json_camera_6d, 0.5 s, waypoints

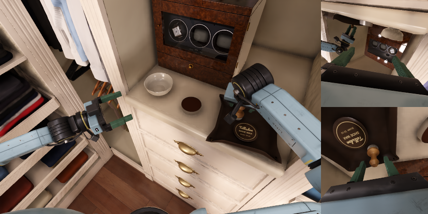R 275 -4 635, 28 26 92, -88 -31 36, 52. L -130 -5 651, 90 -37 23, -43 -68 60, 110. Camera 569, -7 -64 -77
{"right": {"position": [0.275, -0.004, 0.635], "rotation": [-0.383, 0.913, -0.141, -0.879, -0.314, 0.359], "gripper": 0.052}, "left": {"position": [-0.130, -0.005, 0.651], "rotation": [0.069, 0.634, 0.770, -0.431, -0.678, 0.596], "gripper": 0.110}}

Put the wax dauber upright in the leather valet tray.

{"right": {"position": [0.237, -0.002, 0.551], "rotation": [-0.393, 0.909, -0.137, -0.876, -0.325, 0.357], "gripper": 0.110}, "left": {"position": [-0.130, -0.005, 0.651], "rotation": [0.070, 0.634, 0.770, -0.431, -0.677, 0.596], "gripper": 0.110}}
